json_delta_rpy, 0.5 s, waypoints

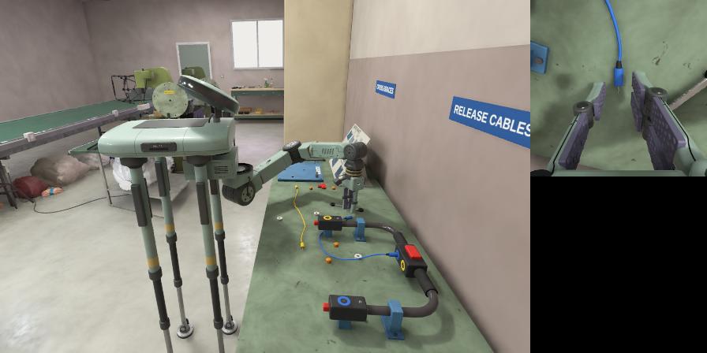R 699 -62 60, 1 1 -100, -23 97 0, 30. Base. Camera 314 -1156 633, 2 93 -36, 100 -3 -2

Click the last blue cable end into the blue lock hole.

{"arm": {"position": {"x": -13.9, "y": -2.8, "z": -40.5}, "rotation": {"roll": 0.1, "pitch": 0.5, "yaw": 0.0}}, "base": {"forward": 0.2, "left": 0.0, "turn_left": 0.0}}
